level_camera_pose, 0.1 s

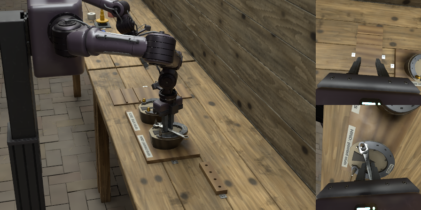R 53 934 1647, 2 100 0, 79 -2 62, 15. L -49 861 2130, 41 91 10, 25 -1 -97, 44. Camera 1029, 1 45 89, 100 -2 0
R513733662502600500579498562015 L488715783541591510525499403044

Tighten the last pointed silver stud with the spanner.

R512734662500600499573500568000 L487715782541590510525499403044
